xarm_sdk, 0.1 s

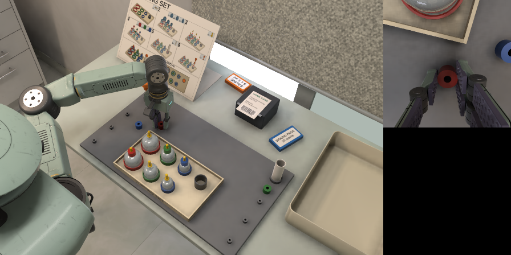R 689 69 39, 0 0 -100, -18 98 0, 23. Base. Camera 59 -514 1044, 52 37 -77, 59 -81 0
arm.set_servo_cartesian([688.8, 69.3, 38.9, -179.9, -0.1, -169.8])
arm.set_gripper_position(163)
base.move(0.0, 0.0, 0.0)

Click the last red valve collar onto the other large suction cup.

arm.set_servo_cartesian([684.5, 67.9, 72.3, -179.9, 0.0, -169.7])
arm.set_gripper_position(92)
base.move(-0.2, 0.2, 0.0)
